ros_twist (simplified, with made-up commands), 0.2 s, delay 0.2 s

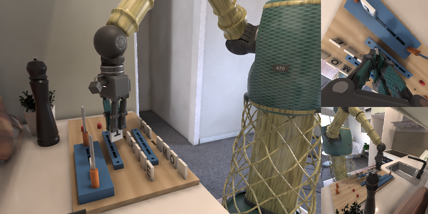R 840 -294 139, -1 0 -100, -10 -100 0, 7. Base. Camera 1230 186 381, -74 -60 -30, -63 78 0

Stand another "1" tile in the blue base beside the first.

twist: {linear: {x: 0.148, y: -0.004, z: -0.027}, angular: {x: 0.01, y: 0.00, z: 1.85}}
gripper: {position: 0.000}
cmd_vel: {linear: {x: 0.000, y: 0.000}, angular: {z: 0.00}}
